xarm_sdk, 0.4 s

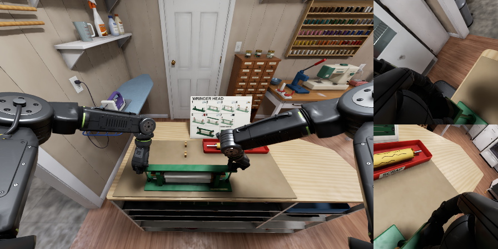R 451 -208 165, -2 15 -99, 22 -96 -15, 28, tips 9 19 104, 21 58 105, 7 61 105, -9 36 47, -18 35 42. L 449 200 164, 14 -4 -99, 95 -27 15, 27, tips 17 -20 104, 20 -61 105, 3 -58 105, -9 -36 47, -18 -35 43. Base. Camera 141 0 669, 76 1 -65, 1 -100 0
right.set_servo_cartesian([450.6, -208.0, 164.8, -171.4, -0.5, 12.5])
right.set_gripper_position(293)
right.move_thumb(9.0, 19.5, 104.1)
right.move_index(20.6, 58.3, 105.2)
right.move_middle(7.0, 61.3, 104.9)
right.move_ring(-8.7, 36.1, 46.9)
right.move_little(-18.4, 35.3, 42.4)
left.set_servo_cartesian([448.6, 200.1, 164.3, 171.6, 0.3, 74.1])
left.set_gripper_position(285)
left.move_thumb(16.7, -19.7, 104.0)
left.move_index(20.3, -60.6, 105.4)
left.move_middle(3.0, -58.1, 104.9)
left.move_ring(-8.9, -35.9, 47.3)
left.move_little(-18.2, -35.1, 42.6)
base.move(0.0, 0.0, 0.0)

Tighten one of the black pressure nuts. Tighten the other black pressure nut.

right.set_servo_cartesian([448.4, -208.3, 165.6, -171.4, 0.1, 11.7])
right.set_gripper_position(152)
right.move_thumb(11.5, 24.3, 103.3)
right.move_index(20.3, 56.7, 104.7)
right.move_middle(6.6, 59.3, 104.5)
right.move_ring(-8.8, 36.4, 46.8)
right.move_little(-17.9, 34.5, 43.3)
left.set_servo_cartesian([448.7, 201.0, 165.3, 171.5, 0.0, 73.6])
left.set_gripper_position(146)
left.move_thumb(14.4, -23.6, 103.0)
left.move_index(19.9, -58.6, 104.9)
left.move_middle(3.4, -56.8, 104.5)
left.move_ring(-8.7, -35.7, 47.2)
left.move_little(-17.8, -34.6, 42.8)
base.move(0.1, -0.1, 0.0)
